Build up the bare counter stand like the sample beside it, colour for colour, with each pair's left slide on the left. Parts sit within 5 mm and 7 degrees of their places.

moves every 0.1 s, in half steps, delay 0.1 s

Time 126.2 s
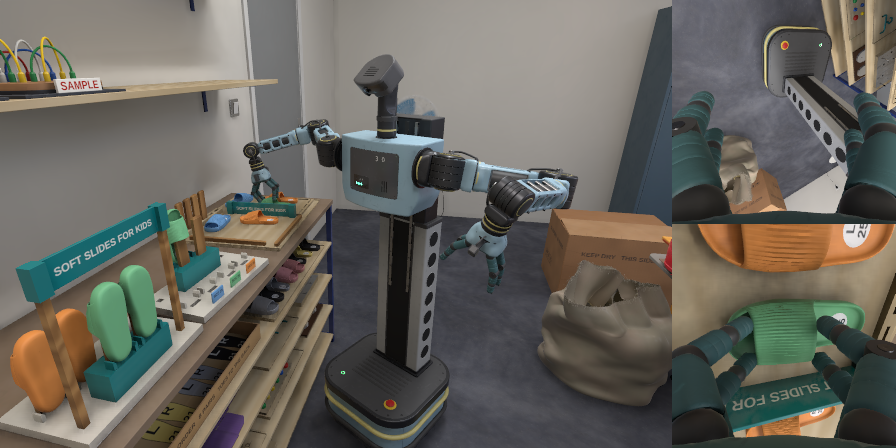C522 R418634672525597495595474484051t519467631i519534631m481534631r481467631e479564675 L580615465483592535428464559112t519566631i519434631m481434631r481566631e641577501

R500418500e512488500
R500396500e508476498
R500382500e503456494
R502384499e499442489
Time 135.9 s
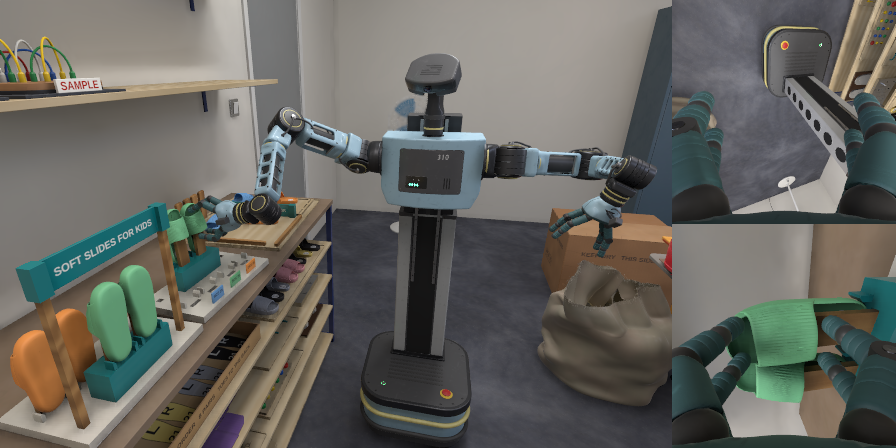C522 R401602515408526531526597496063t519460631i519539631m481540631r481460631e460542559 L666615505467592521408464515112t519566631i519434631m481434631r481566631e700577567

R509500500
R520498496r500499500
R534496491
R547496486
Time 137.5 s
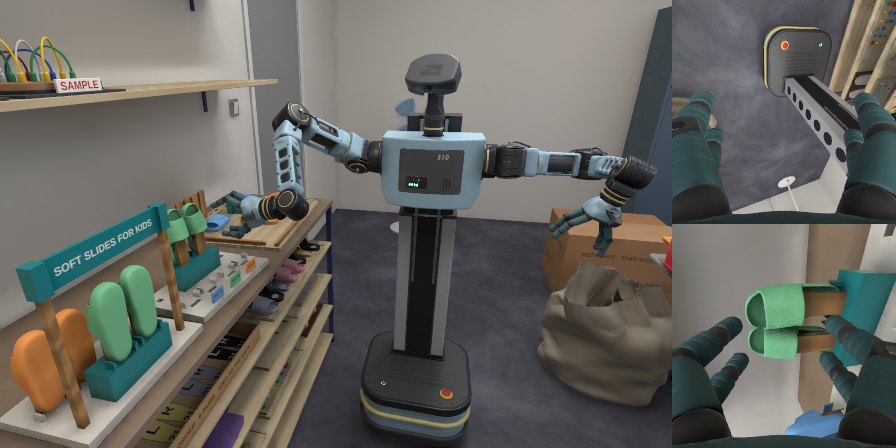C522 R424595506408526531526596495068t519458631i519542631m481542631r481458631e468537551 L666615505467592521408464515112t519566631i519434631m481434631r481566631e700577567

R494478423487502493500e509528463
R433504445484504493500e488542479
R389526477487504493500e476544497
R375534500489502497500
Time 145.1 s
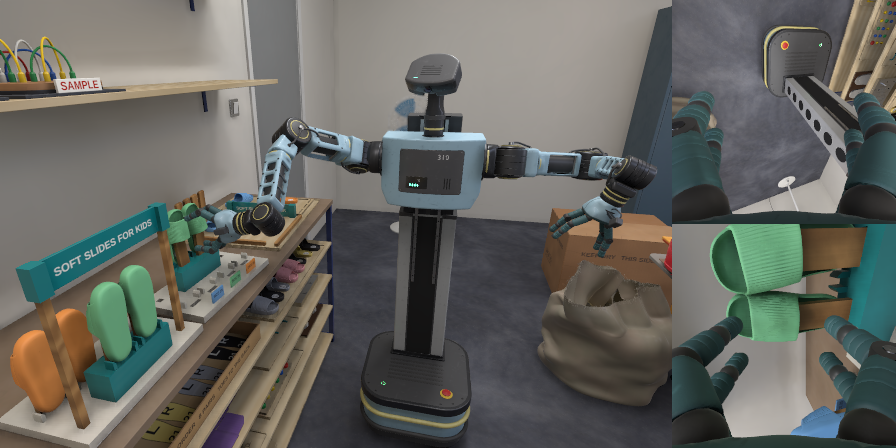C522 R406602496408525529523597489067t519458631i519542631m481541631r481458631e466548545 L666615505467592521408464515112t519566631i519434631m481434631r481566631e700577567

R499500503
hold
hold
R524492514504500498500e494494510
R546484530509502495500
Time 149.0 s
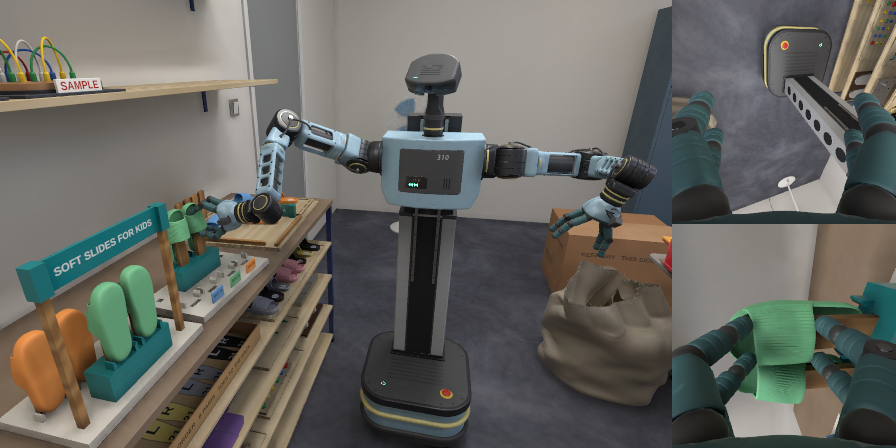C522 R401602516408525529526597499050t519467631i519533631m481533631r481466631e458544562 L666615505467592521408464515112t519566631i519434631m481434631r481566631e700577567

R496498502
R498504501494504501500
R498508501
R498508501502502499500
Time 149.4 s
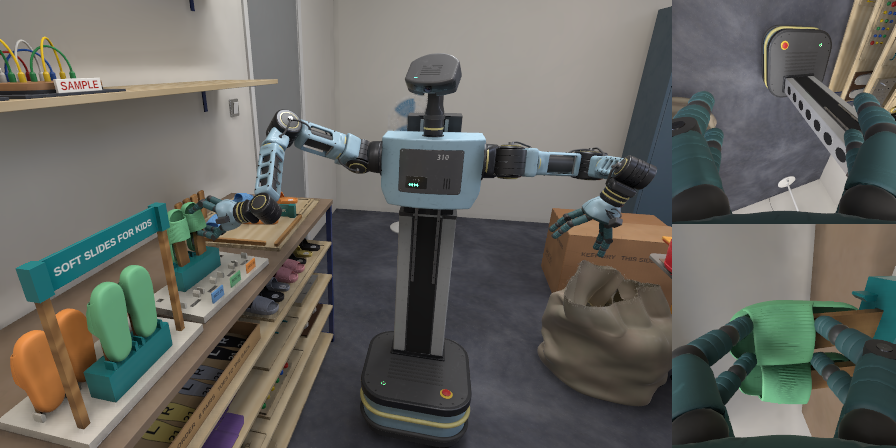C522 R401602516408525530525597494050t519467631i519533631m481533631r481466631e458545562 L666615505467592521408464515112t519566631i519434631m481434631r481566631e700577567

R498506501502500499500
R501502502
R501500502
hold
hold
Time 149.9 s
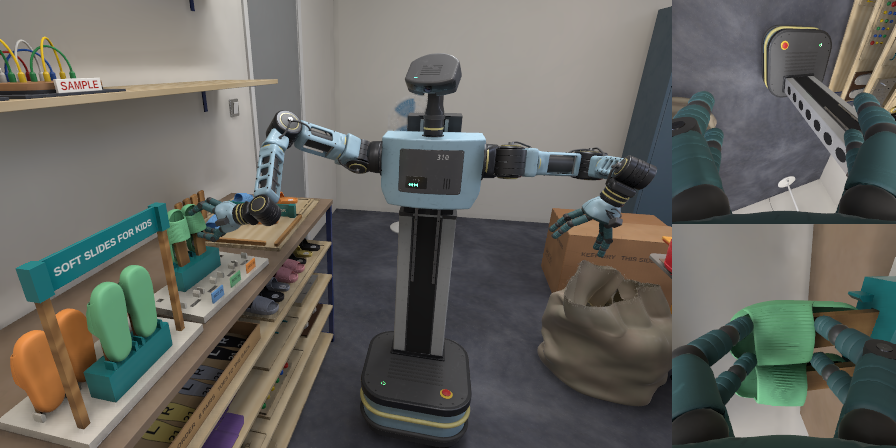C522 R401603515408525530525597495049t519467631i519533631m481533631r481467631e458545561 L666615505467592521408464515112t519566631i519434631m481434631r481566631e700577567

Rt500501500i500499500m500499500r500501500
Rt500499500i500501500m500501500r500499500
Rt500498500i500502500m500502500r500498500
Rt500496500i500504500m500504500r500496500
Rt500494500i500506500m500506500r500494500
hold
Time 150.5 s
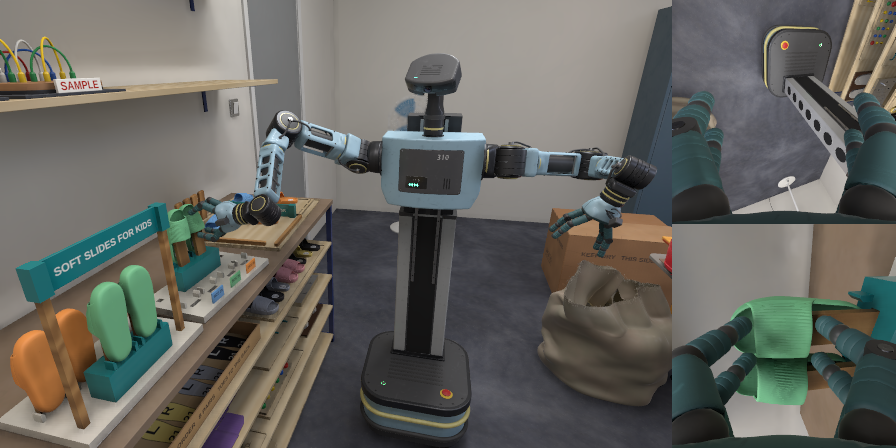C522 R401603515408525530525597495054t519464631i519535631m481535631r481464631e458545561 L666615505467592521408464515112t519566631i519434631m481434631r481566631e700577567

Rm500504500
hold
hold
R503500501
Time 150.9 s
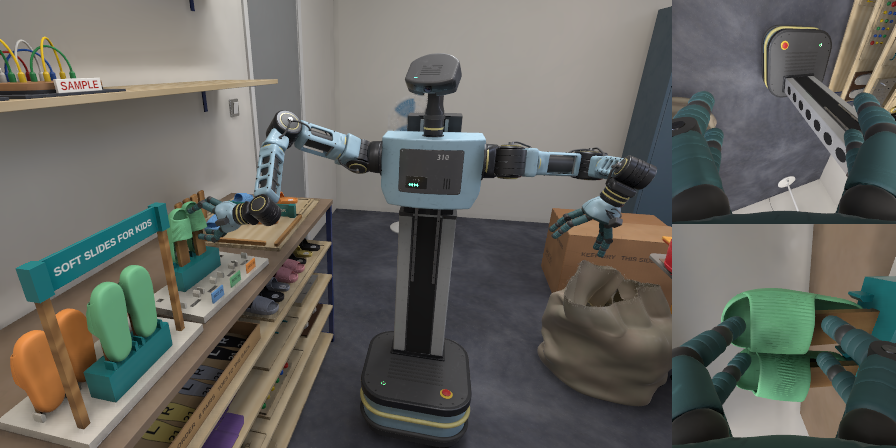C522 R401603515408525530525597495062t519461631i519539631m481539631r481460631e458545561 L666615505467592521408464515112t519566631i519434631m481434631r481566631e700577567

R505500502
R505498502500502500500
R505498502t500497500i500503500m500503500r500498500
R504498500502502499500
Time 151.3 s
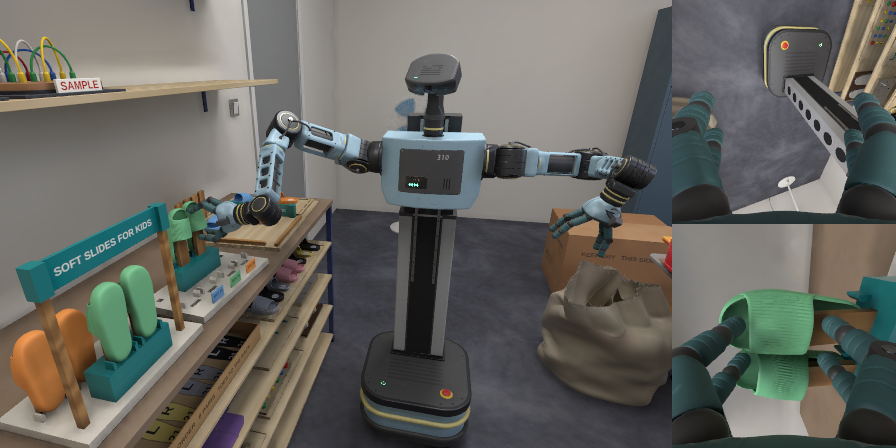C522 R401603515408525531525597495063t519461631i519539631m481540631r481460631e458545561 L666615505467592521408464515112t519566631i519434631m481434631r481566631e700577567

R514498497m500502500r500498500
R526498493i500501500
R542498489
R553496485
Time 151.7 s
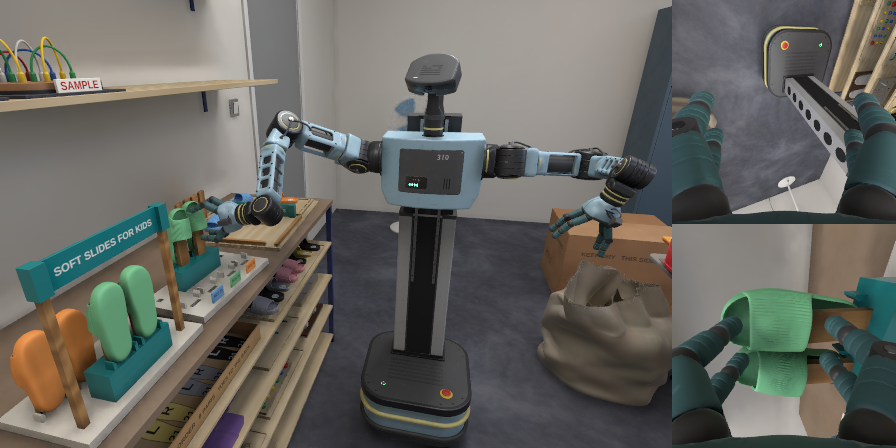C522 R404603514409525531525597496068t519458631i519542631m481542631r481459631e459545559 L666615505467592521408464515112t519566631i519434631m481434631r481566631e700577567

R550496486
R534498491
hold
hold
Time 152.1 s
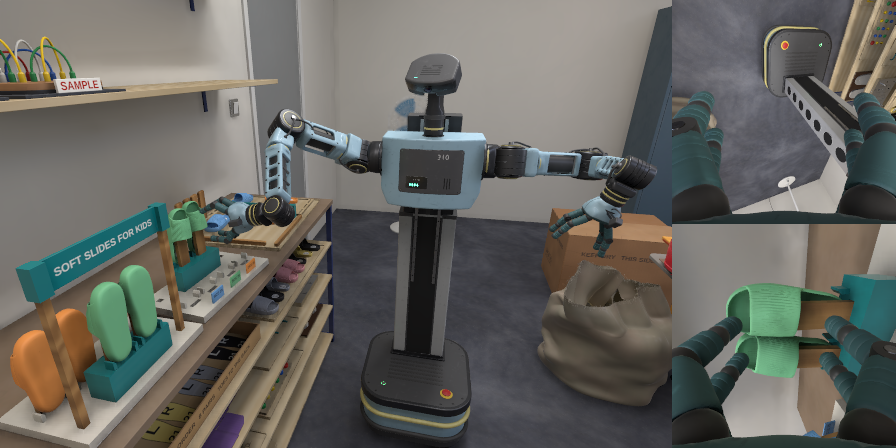C522 R411602512409525532525597496068t519458631i519542631m481542631r481458631e460544557 L666615505467592521408464515112t519566631i519434631m481434631r481566631e700577567

hold
hold
R510490481491500500500
R516480459483500502500
R507474430473502506500
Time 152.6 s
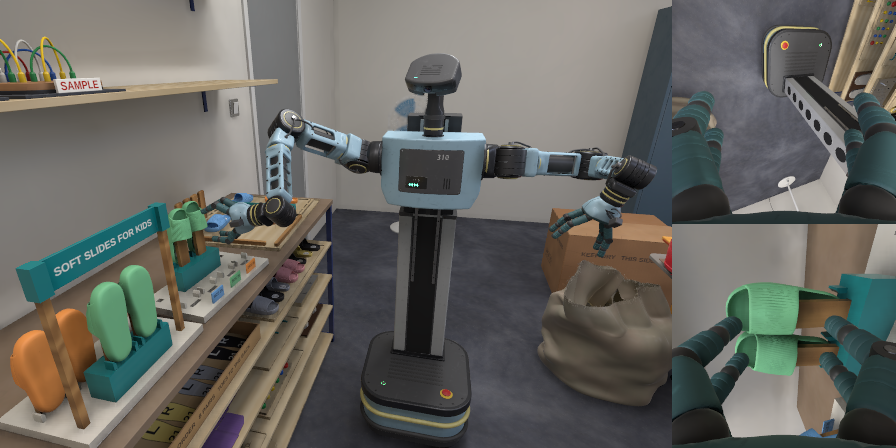C522 R412602510409526531525597494068t519458631i519542631m481542631r481458631e461544555 L666615505467592521408464515112t519566631i519434631m481434631r481566631e700577567

R487474418467502507500
R465486440472500504500
R451500472
R460506497
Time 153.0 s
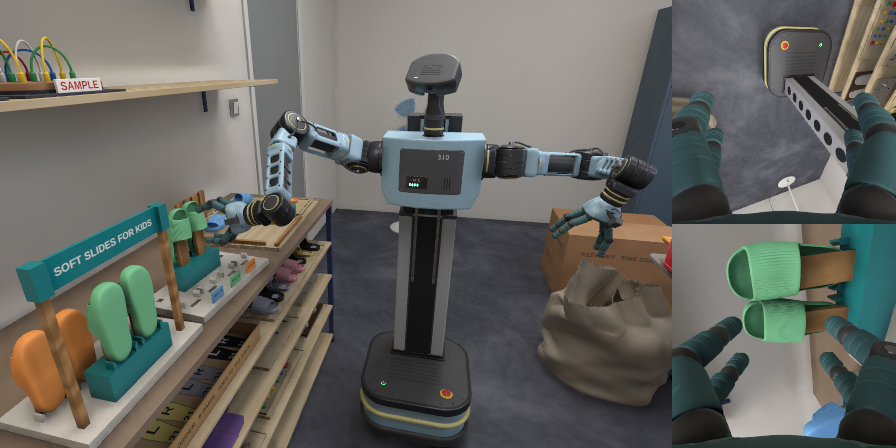C522 R411598499408528529522595479068t519458631i519542631m481542631r481458631e464545550 L666615505467592521408464515112t519566631i519434631m481434631r481566631e700577567

R476504506
R491500505498500501500
hold
hold
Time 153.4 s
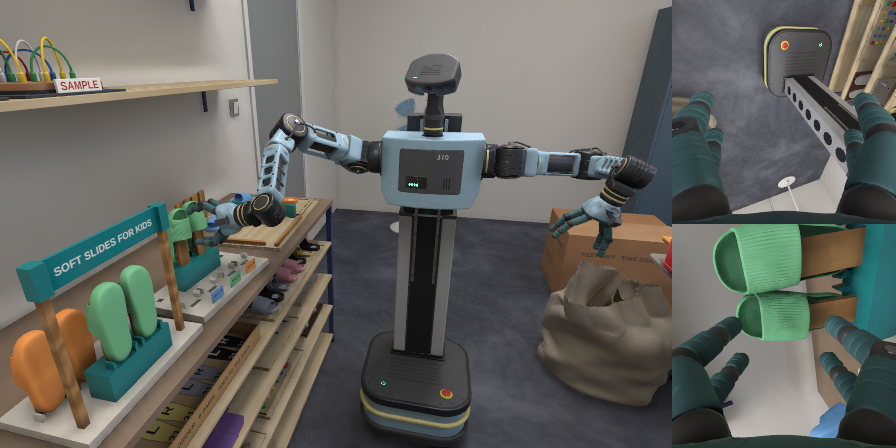C522 R406599499408529527523595477068t519458631i519542631m481542631r481458631e463546550 L666615505467592521408464515112t519566631i519434631m481434631r481566631e700577567

hold
R487506509499496503500
R475510513500492504500e485512518
R467512516500490504500e484512520
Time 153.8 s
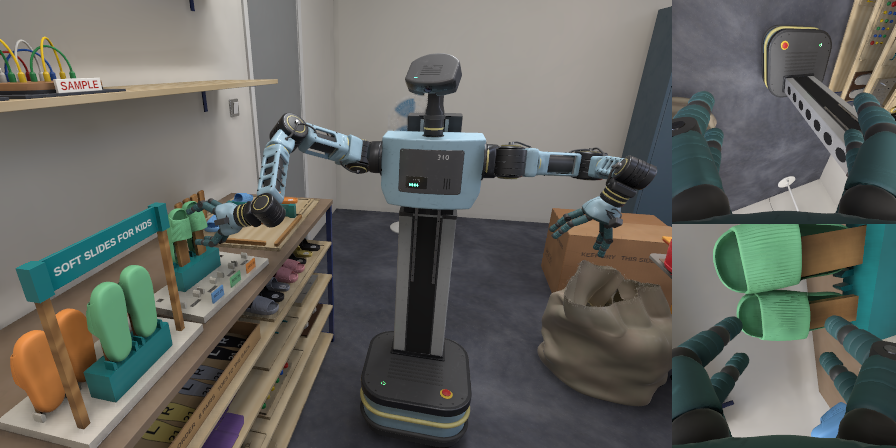C522 R405600499408528526522595477068t519458631i519542631m481542631r481458631e462546551 L666615505467592521408464515112t519566631i519434631m481434631r481566631e700577567

R467512514
R470510512
R472508511
R474508510
